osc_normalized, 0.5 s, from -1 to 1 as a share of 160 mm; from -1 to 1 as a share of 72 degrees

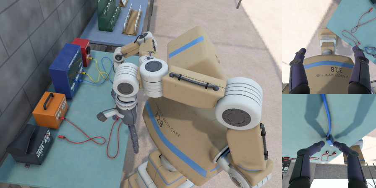R 44 -515 25, 26 47 -85, -88 48 0, 22, tips 0 -20 146, 0 19 147. L 282 -29 452, 0 0 -100, 0 -100 0, 126, tips 0 75 146, 0 -74 147. Base. Camera 486 309 1037, -42 -57 -71, -85 53 8

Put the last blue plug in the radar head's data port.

[0.003, -0.001, -0.038, 0.000, 0.000, 0.000, 0.76, 0.000, 0.032, -0.003, 0.000, -0.033, -0.001, 0.000, 0.000, 0.000, 0.000, 0.000, 0.000, -1.00, 0.000, 0.000, 0.000, 0.000, 0.000, 0.000, 0.000, 0.000, 0.000]
